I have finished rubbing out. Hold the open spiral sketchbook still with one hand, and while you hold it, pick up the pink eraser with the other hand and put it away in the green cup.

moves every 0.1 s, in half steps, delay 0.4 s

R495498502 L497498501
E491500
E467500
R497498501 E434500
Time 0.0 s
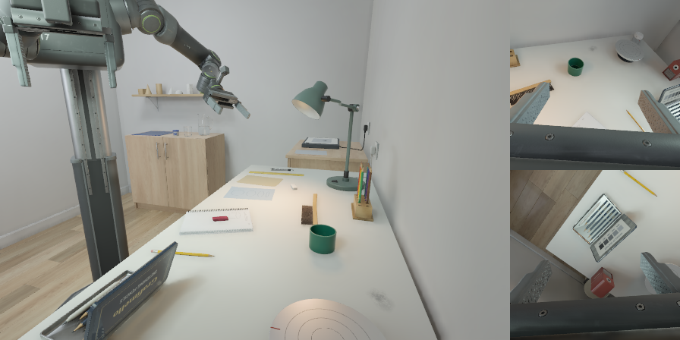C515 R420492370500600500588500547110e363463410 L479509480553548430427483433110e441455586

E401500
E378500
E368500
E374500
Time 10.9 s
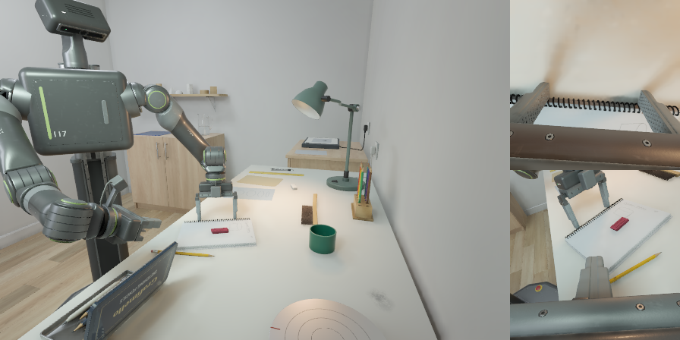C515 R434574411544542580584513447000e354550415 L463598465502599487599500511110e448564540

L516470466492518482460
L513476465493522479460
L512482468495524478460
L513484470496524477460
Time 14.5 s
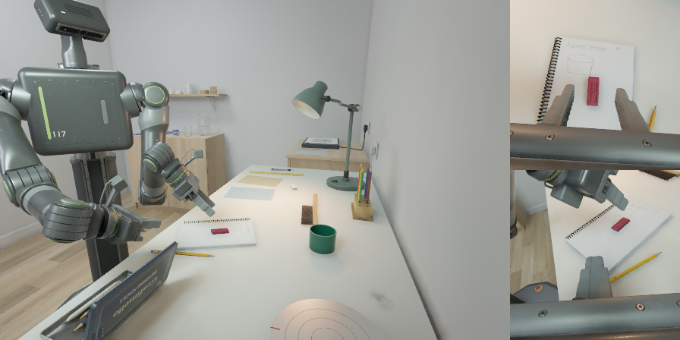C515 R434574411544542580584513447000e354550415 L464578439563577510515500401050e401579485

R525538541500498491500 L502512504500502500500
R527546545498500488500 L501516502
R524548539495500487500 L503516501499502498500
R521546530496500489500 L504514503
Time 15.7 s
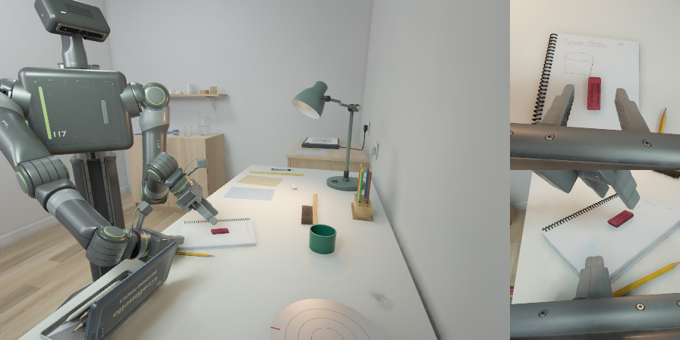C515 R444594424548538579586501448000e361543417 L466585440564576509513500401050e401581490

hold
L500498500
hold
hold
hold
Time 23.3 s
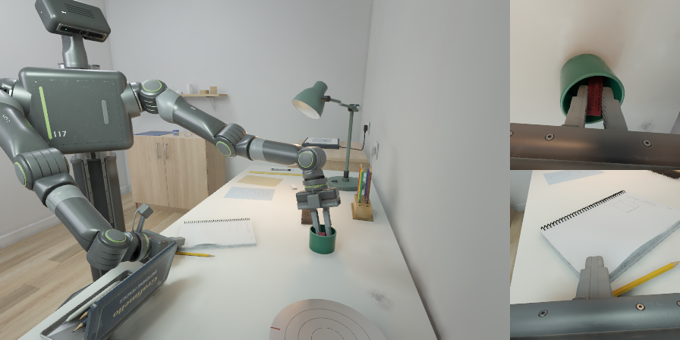C515 R444594424548537580586500448000e363539415 L544590420516595474587474458017e475530477

hold
hold
hold
hold
hold
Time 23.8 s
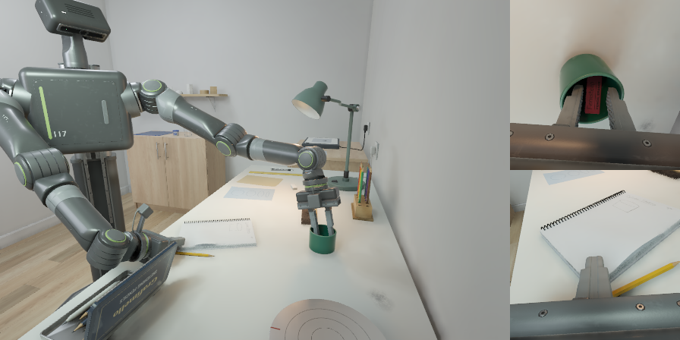C515 R444594424548537580586500448000e363539415 L544589420516595474587474458029e475530477

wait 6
R492504502 L496496502
R492496502e496500505 L496488502e500482491
R492482502e496486505 L496474502e500470491
R492462502e496476505 L495460503e500458491
R491446505e487486514 L493448504e499452494
R490444508e487484514 L493446504e501452493
R492452507e497466504 L493454504e500452491
R493458504e503456496 L492460502e499454489
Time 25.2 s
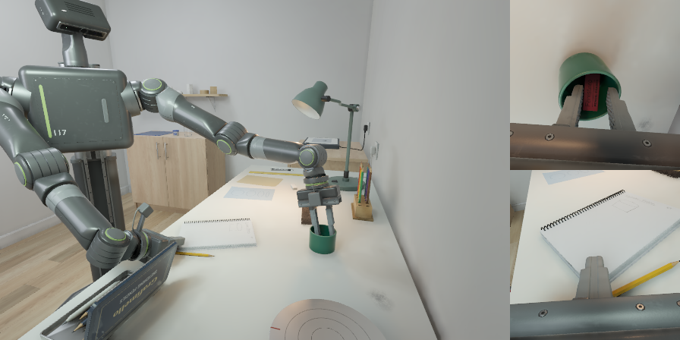C515 R444593424548538579585501448000e363538415 L544587420516595474587474458029e476527477

R493458504e503452494 L494460501e499452489
R493456504e503452496 L495456503e499450489
R493454504e503454496 L493454504e499450489
R493456504e503450494 L493458504e499452489
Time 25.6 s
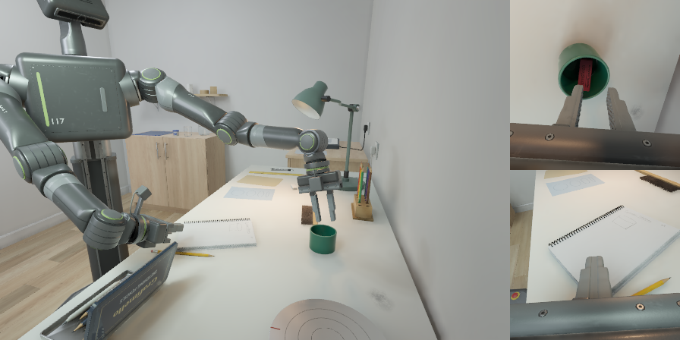C515 R444583424548538579585500448000e360534418 L544577420516595474587474458029e476519478

R493458504e505448493 L495460503e499452487
R493460504e505448493 L495462503e499452487
R493468504e516426480 L494468501e498450485
R492480502e518432479 L492482502e498462483
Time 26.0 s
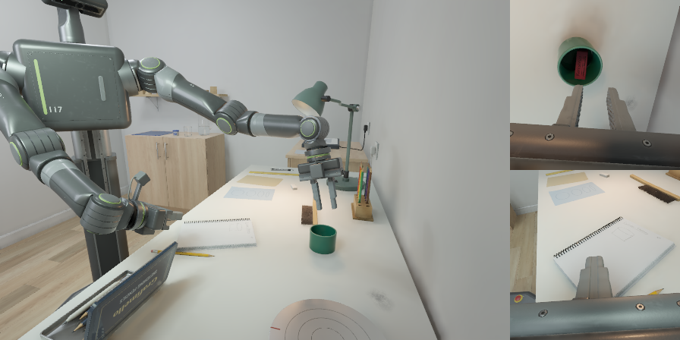C515 R444573424548538579585500448000e360523418 L544566420516595474587474458029e476508478

hold
L495496503
hold
hold
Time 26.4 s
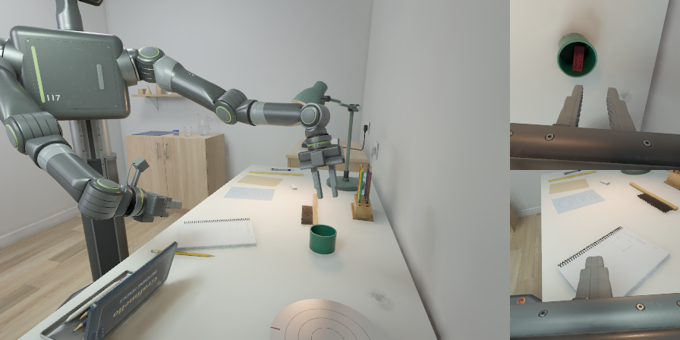C515 R444566424548538579585500448000e362514416 L544560420516595474587474458029e476501478

R490494506500500500540 L490496503500500500540
R477494499500500500540 L471504502501494502540
R462492489499500498540 L449512503505488504540
R445494480499502498540 L429520503506484506540
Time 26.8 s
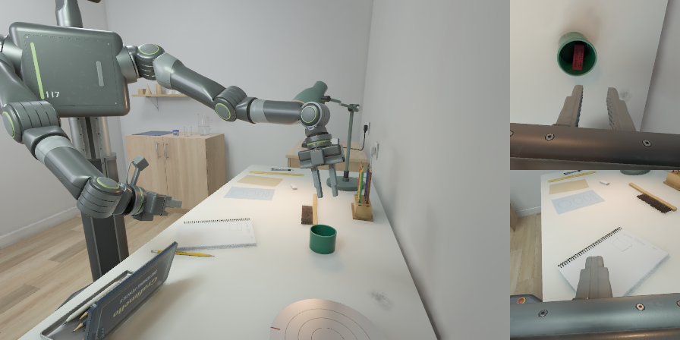C515 R444566423548538579585500448000e363510415 L544560420516595474587474458029e475500477

R439494477500502500540 L418524500507482508540
R441496476500500500540 L411532501508480510540
R447496474502500499540 L409532498508478510540
R453498478502500499540 L408534498508478510540
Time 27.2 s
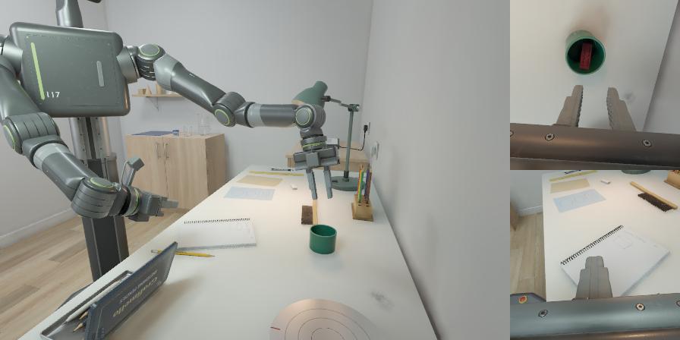C515 R440565421548538579585500448006e354523420 L537562420516596477590477462030e472509483

R461498483499500498533 L406532499508478510529
R477498492 L404532500509478509500
R491498500500500500500 L406532499509478509500
L408532498508478510500
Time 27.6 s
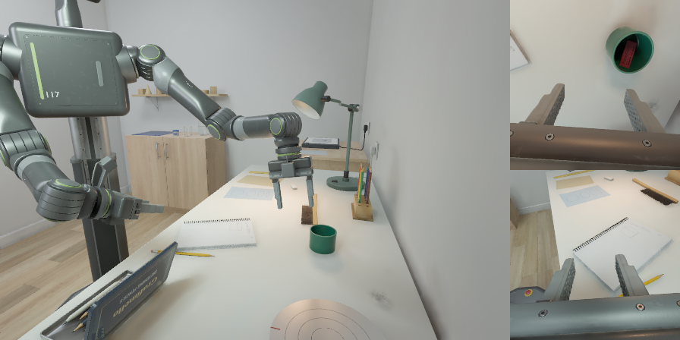C515 R429565416549538578585500447056e348529421 L520568420513598484595484474081e466519485

R498498501 L412532498508478510500
L418528497507480508500
L427524499507484508500
L438518500506488506500
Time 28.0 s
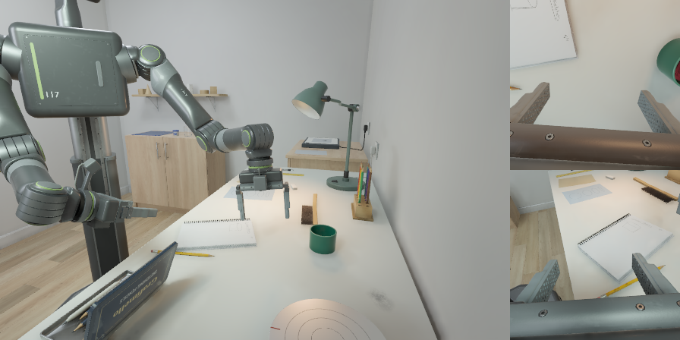C515 R424565413549538578585500447089e344531421 L500576419508599492599491490110e456529486

L452516499503490505500
L472508499502494504500
L491500500
hold
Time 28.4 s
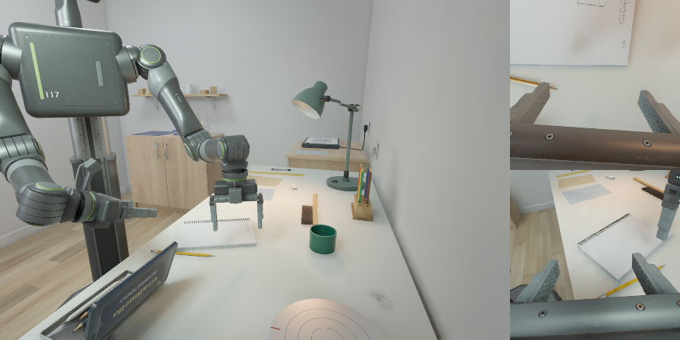C515 R424565413549538578585500447089e345531421 L482583419503600498600498506110e446536484

hold
hold
hold
hold
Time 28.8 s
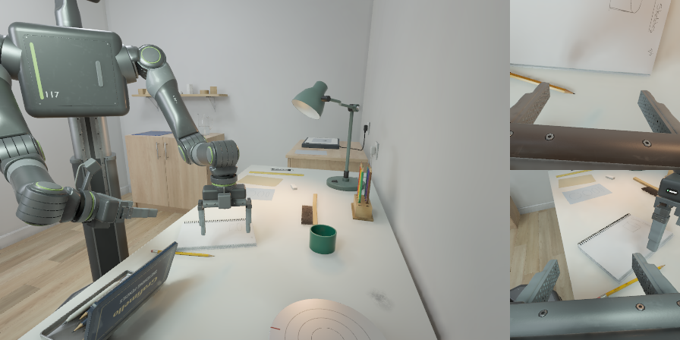C515 R424565413549538578585500447089e345531421 L476585419500600500599500510110e442538483

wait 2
L502518499500498500500
L505538497
L503544498
L500540500
L498532501
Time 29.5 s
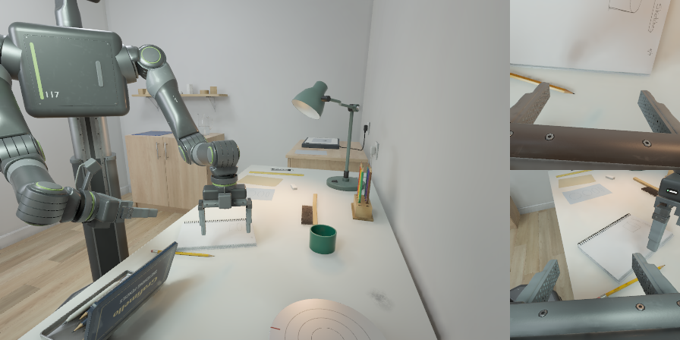C515 R424565413549538578585500447089e345531421 L476585419500600500599500510110e442538483

L497524504
L497512515
L494502531
L493496545
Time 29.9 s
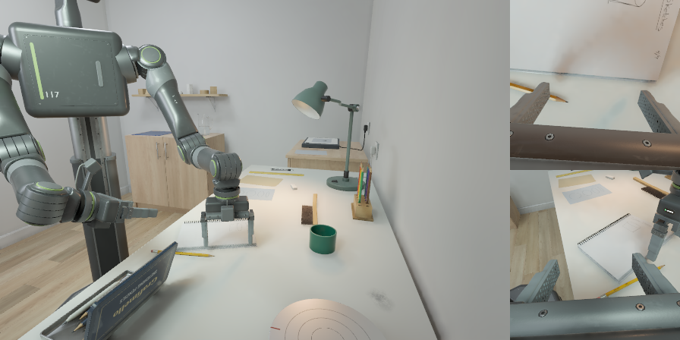C515 R424565413549538578585500447089e345531421 L477595418500600500599500511110e441538482

L493500557
L492502564
L492504568
L491506562502500499500
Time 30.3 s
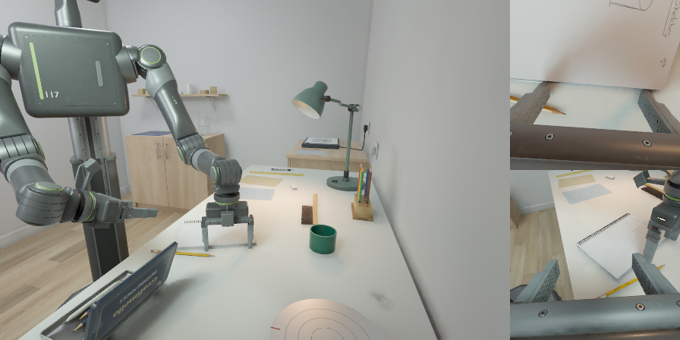C515 R424565413549538578585500447089e345531421 L477598421500600500599500511110e441540485

L492506552
L494506542
L495504532
L496496518
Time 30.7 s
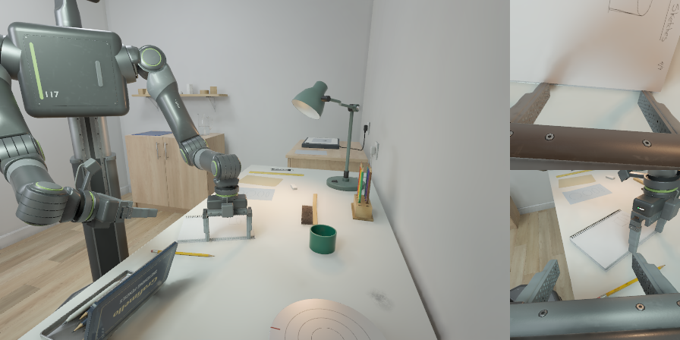C515 R424565413549538578585500447089e345531421 L476597433500600499599500511110e440543497

L497484504
L501464497
L504450500
L510442506
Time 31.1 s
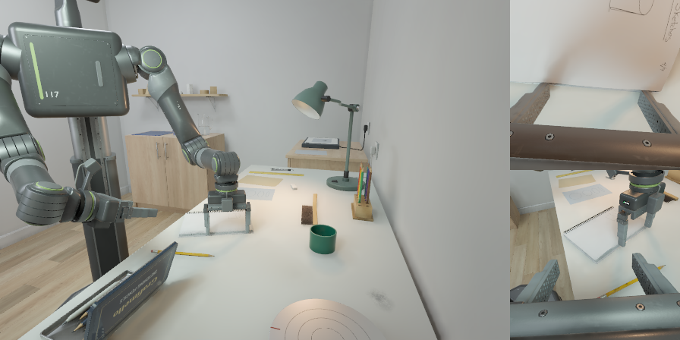C515 R424565413549538578585500447089e345531421 L475597440500600499599500512110e439545506

L517438511
L522442515
L522454515
L514474508
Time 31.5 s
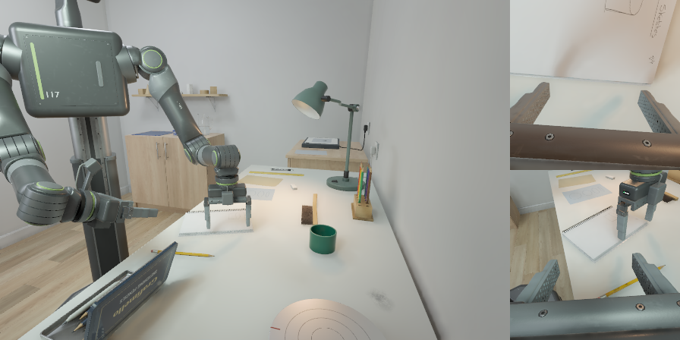C515 R424565413549538578585500447089e345531421 L475591441500600500599500512110e441544506

hold
hold
hold
hold
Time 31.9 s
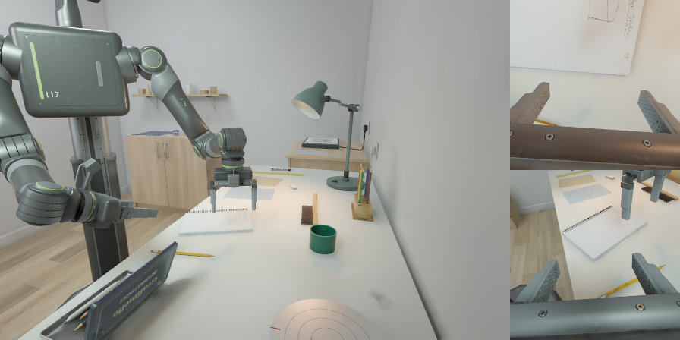C515 R424565413549538578585500447089e345531421 L480579444500600500599500511110e449539509

hold
hold
L498500501
hold
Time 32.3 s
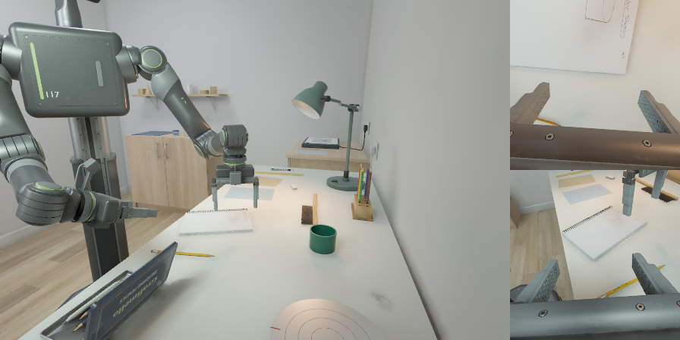C515 R424565413549538578585500447089e345531421 L481578444500600500599500511110e450539509

hold
hold
hold
hold
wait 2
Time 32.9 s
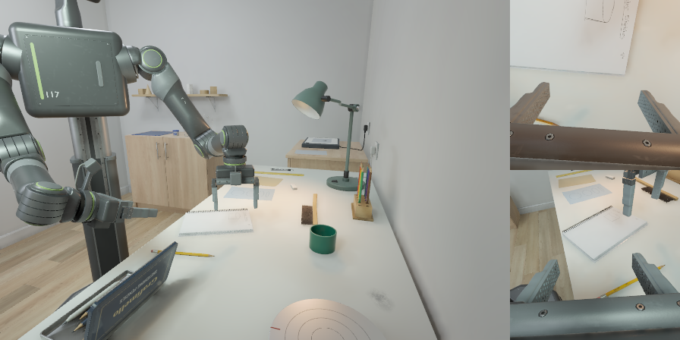C515 R424565413549538578585500447089e345531421 L481578444500600500599500511110e450539509

hold
hold
hold
hold
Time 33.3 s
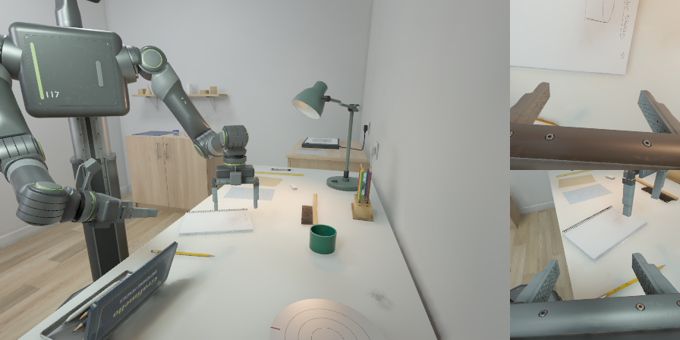C515 R424565413549538578585500447089e345531421 L481578444500600500599500511110e450539509

hold
hold
hold
hold
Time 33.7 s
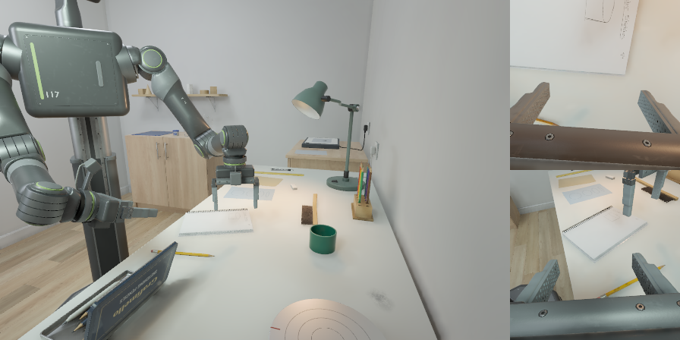C515 R424565413549538578585500447089e345531421 L481578444500600500599500511110e450539509

done
